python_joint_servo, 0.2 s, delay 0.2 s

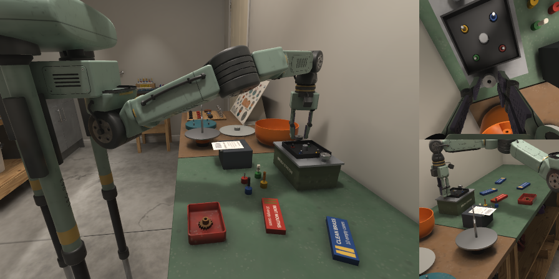R joints 27 114 -99 70 -65 91 151, 830 93 129, 0 0 -100, -94 34 0, 34. Torso joints 616. Base. Camera 431 -610 382, 9 93 -35, 99 -10 -2
arm.servo_j([0.470, 1.990, -1.723, 1.216, -1.129, 1.582, 2.634])
arm.gripper.move(0.034)
torso.move(0.616)
base.move(0.000, 0.000, 0.000)

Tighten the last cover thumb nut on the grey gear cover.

arm.servo_j([0.479, 1.936, -1.642, 1.217, -1.205, 1.630, 1.799])
